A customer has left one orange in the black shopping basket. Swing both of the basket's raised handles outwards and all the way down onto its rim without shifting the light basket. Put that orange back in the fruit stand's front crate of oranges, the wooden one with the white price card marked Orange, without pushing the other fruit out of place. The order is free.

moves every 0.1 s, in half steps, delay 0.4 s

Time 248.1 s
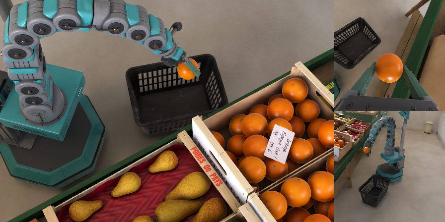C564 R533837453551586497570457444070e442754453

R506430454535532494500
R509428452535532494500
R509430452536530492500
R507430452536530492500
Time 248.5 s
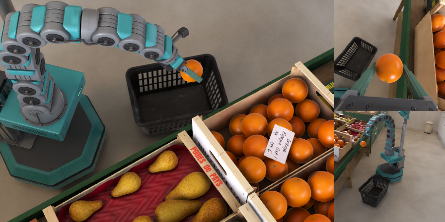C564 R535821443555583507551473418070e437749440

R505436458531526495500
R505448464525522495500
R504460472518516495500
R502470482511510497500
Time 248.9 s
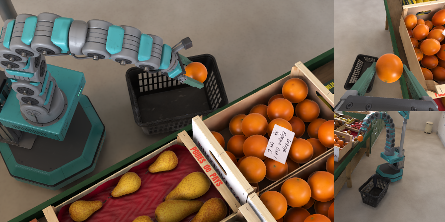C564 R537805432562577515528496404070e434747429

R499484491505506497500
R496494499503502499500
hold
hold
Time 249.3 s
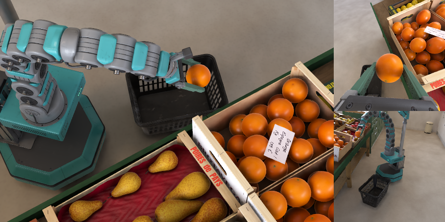C564 R539795425567572519514513402070e432746422

R498498499
hold
hold
R496496499
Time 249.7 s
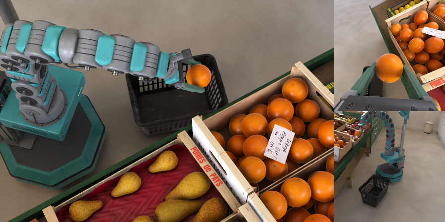C564 R539794424567571519512515402070e431746422

Re498500493
hold
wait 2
R503502490495502503500
R510508480487502507500
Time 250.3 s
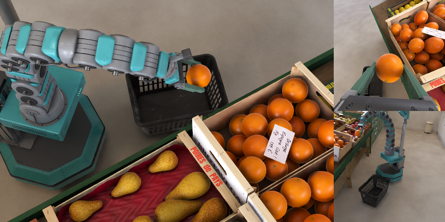C564 R539794424567571519512515402070e431746421

R520514471479502512500
R525516460474504517500
R531520453469504518500
R534522452467504519500
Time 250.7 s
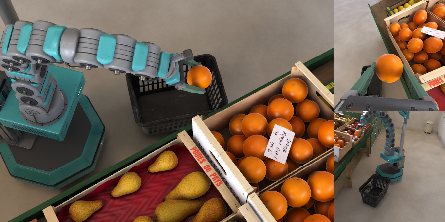C564 R539795423566573517511512401070e432746422

R533522447464506520500
R534522446464506520500
R534524446464504520500
R533518447464504520500
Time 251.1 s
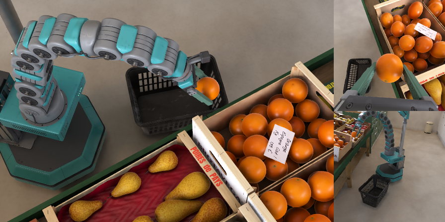C564 R546799414556583499509493401070e445746427

R529518453469504520500
R526520456472504516500
R521528454477504512500
R514536454485502508500
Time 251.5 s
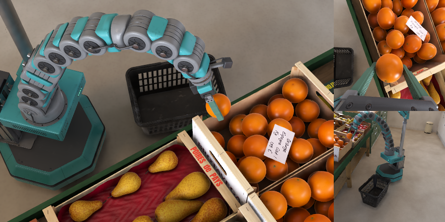C564 R554805402540588473509467406070e465752434

R505542458492500504500
R499540462
R499532470
R496526478
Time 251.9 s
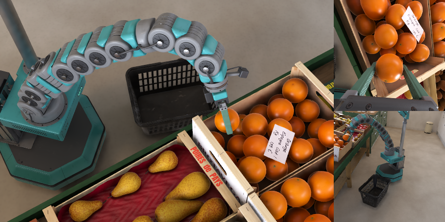C564 R560811392529585455511451414070e480763435

R499518483
R498512487
R498506493
hold
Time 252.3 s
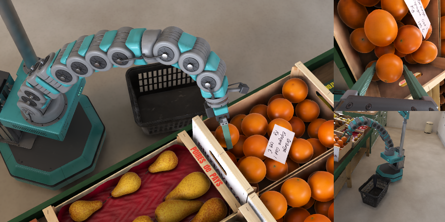C564 R560820384527584454512449415070e482766432

R498498499
hold
R498498499500500500510
hold
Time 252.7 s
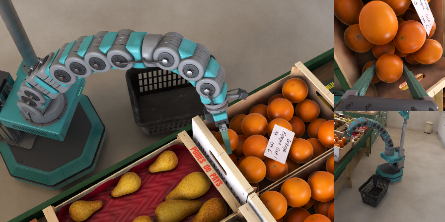C564 R560823382528584454512449415070e482766431

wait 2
R498498499
R494486506
R489472515
R485458521
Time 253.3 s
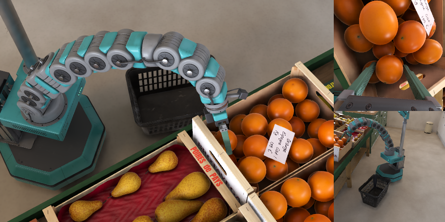C564 R560823382528584454512449415080e482766431

R482452524
R481446528
R480440531
R478440531
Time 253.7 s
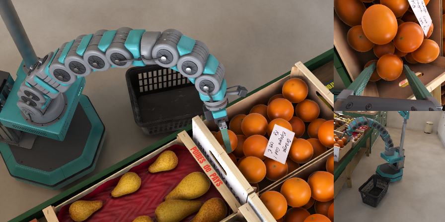C564 R559819384528584454512449415080e480764433

R480442529
R483456522
R490470513
R494484506
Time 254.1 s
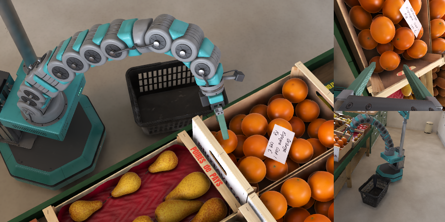C564 R555807391528584454512449415080e477760437

hold
hold
hold
hold
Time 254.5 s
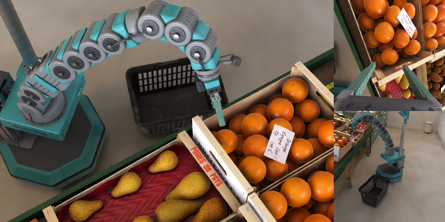C564 R552798396528584454512449415080e476758438

hold
hold
hold
hold
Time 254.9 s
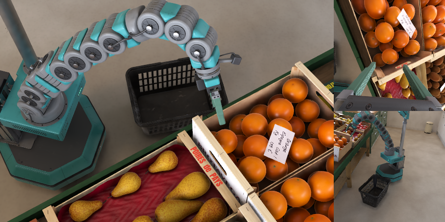C564 R552798396528584454512449415080e476759438

hold
hold
hold
hold
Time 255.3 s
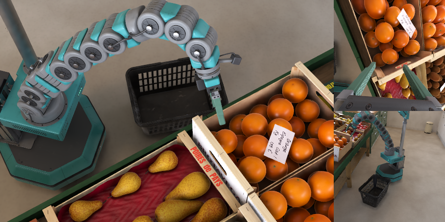C564 R552798396528584454512449415080e476759438

done
